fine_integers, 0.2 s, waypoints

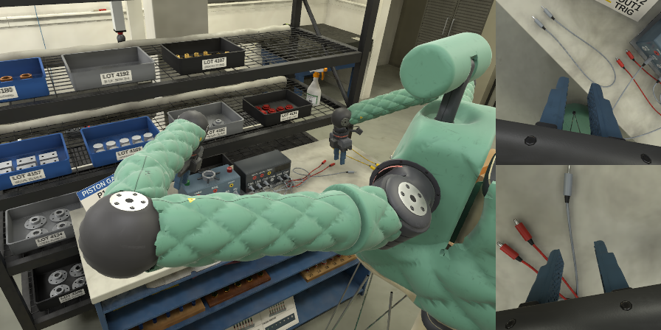R 454 -478 90, -10 -7 -99, -85 53 5, 36. L 654 303 311, 26 5 -97, 18 -98 0, 23. Camera -20 901 957, 49 -68 -55, -80 -60 3
45401,-47826,8989,14654,-26410,118,3646,65375,30252,31136,-30789,-2729,-4077,2348

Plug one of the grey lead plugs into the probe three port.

42166,-52724,6489,10693,-28807,299,3646,65395,30291,31177,-30785,-2729,-4067,2348
